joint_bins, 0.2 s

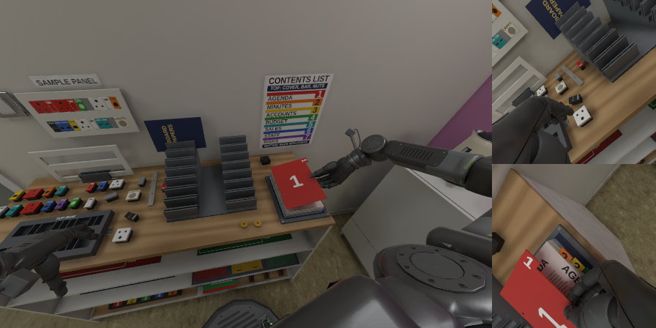R joints 53 95 -73 91 133 -57 75, 372 -461 111, 28 91 -31, 15 -36 -92, 0, tips 16 43 123, 21 55 125, 4 52 124, -12 50 121, -28 52 109. L joints 72 84 -75 137 63 -58 40, 359 267 144, 0 0 -100, -94 34 0, 96, tips 15 12 123, 21 -106 124, 4 -106 125, -13 -107 122, -28 -104 102. Torso joints 331. Base. Camera 75 -36 579, 67 -31 -67, -41 -91 1

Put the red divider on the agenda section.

128 128 127 126 129 128 126 0 128 128 128 128 128 128 128 128 128 128 128 128 128 128 128 128 128 128 128 128 128 128 255 128 128 128 128 128 128 128 128 128 128 128 128 128 128 128 128 128 128 128
